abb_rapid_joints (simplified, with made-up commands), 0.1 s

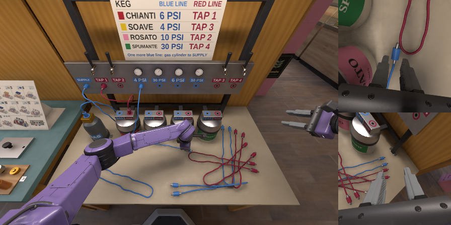R joints 107 113 84 116 91 65 -90, 460 -474 340, 69 32 -64, 71 -45 54, 38. L joints 60 5 96 77 31 90 -56, 477 -99 57, 11 -17 -98, -97 18 -14, 25. Torso joints 764. Base. Head 1 48. Camera 129 1 738, 67 1 -74, 1 -100 0
T_ROB_R: MoveAbsJ [106.9,113.4,83.7,115.6,90.9,64.9,-89.8], v10, fine, tool0;
T_ROB_R: g_MoveTo 37.9;
T_ROB_L: MoveAbsJ [60.1,5.3,96.2,77.2,31.3,89.6,-55.6], v10, fine, tool0;
T_ROB_L: g_MoveTo 25.2;
Set_torso [764.0];
Set_base [0.0,0.0,0.0];
Set_head [0.6,48.0];

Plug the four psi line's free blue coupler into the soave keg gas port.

T_ROB_R: MoveAbsJ [106.9,113.4,83.7,115.7,90.9,64.9,-89.7], v10, fine, tool0;
T_ROB_L: MoveAbsJ [58.0,3.4,95.4,73.1,30.3,86.2,-54.8], v200, fine, tool0;
Set_base [-0.1,0.0,0.0];
